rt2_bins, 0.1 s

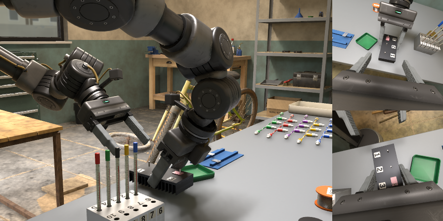R 573 -235 31, -31 45 -84, 82 57 0, 62. L 520 -154 81, 46 -64 -62, -82 -57 -1, 87. Camera 346 -905 303, 32 93 -19, 95 -32 0

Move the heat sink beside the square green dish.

0 128 128 125 128 128 128 137 129 126 126 128 128 128 53
